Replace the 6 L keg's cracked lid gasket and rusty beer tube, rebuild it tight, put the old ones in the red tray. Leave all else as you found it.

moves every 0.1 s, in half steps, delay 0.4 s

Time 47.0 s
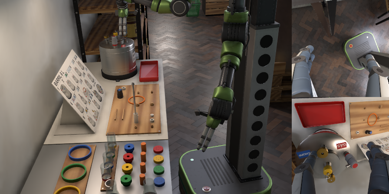C528 R462652733499597474495474404126t500430647i512574646m488574647e544611707 L556717555474594522536488593126t500575645i512426647m488426647e589614590

hold
hold
R503500503502498501500t500508500i500491500m500492500
R505500507504496501500t500512500i500488500m500488500
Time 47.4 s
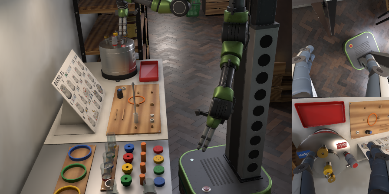C528 R463652733499597474495474404126t500425646i512574646m488574647e544611707 L556717555474594522535488593126t500575645i512426647m488426647e589614590

R505502509504494501500t500512500i500489500m500489500
R504502511506494499500t500511499i500489499m500489499
R503502513506494499500t500498500i500489500m500489500
R501502511506492499500i500489500m500489500
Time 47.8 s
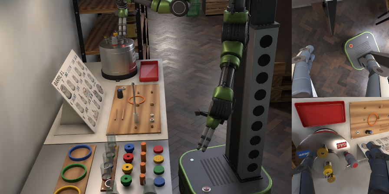C528 R463652734499597475496475403118t500432646i512566647m488567647e544611707 L556717555474594522535488593126t500575645i512426647m488426647e589614590

R501502511506492502500i500488500m500488500
R502502510506492502500i500488500m500488500
R504502511506494502500i500488500m500488500
R504504511506494499500i500488500m500488500
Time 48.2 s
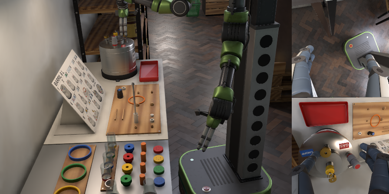C528 R463653736500597478499478403101t500435646i512553647m488553647e544611707 L556717555474594522535488593126t500575645i512426647m488426647e589614590

R504504511506494499500i500488500m500488500
R502504510506494499500i500488500m500488500
R501502511507494501500t500503501i500499500m500499500
R502502510507494501500t500509501i500498499m500498499
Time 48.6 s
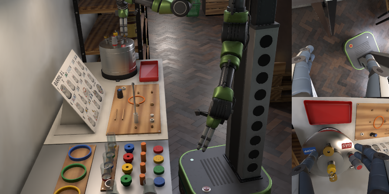C528 R463653737500598481503481402091t500433646i512541647m488541647e545611707 L556717555474594522535488593126t500575645i512426647m488426647e589614590

R502502510504494501500t500507500i500496500m500496500
R502502510504492501500t500510499i500495500
R503504513504492501500t500509499i500496500
R503504513507492501500t500510499i500498500
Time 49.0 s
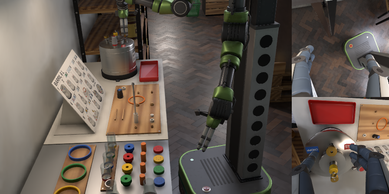C528 R463654739501599484507484401079t500436646i512532647m488532647e546611707 L556717555474594522535488593126t500575645i512426647m488426647e589614590

R503504513t500511500m500499500
R502502510507494501500t500512500i500499500
R502502510504494501500t500512500
R502502510507494501500t500512500
